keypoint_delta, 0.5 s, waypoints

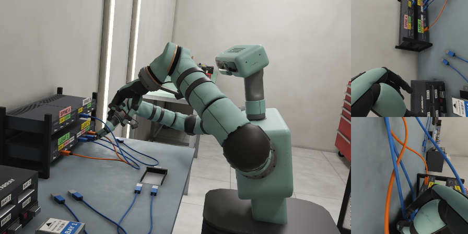R -269 495 1541, -70 71 10, -14 0 -99, 3, tips 13 27 104, 13 49 106, 5 36 62. L -117 247 936, -33 87 -37, 74 0 -67, 26, tips 13 -13 105, 13 -66 106, 5 -37 62. Base. Camera 561, 3 23 97, 99 -11 0

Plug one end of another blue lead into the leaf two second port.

R494501500497499497499499506t500505498i501492497m500500497 L500500500497500502503500496t500499500i500500500m500500500 B500500500
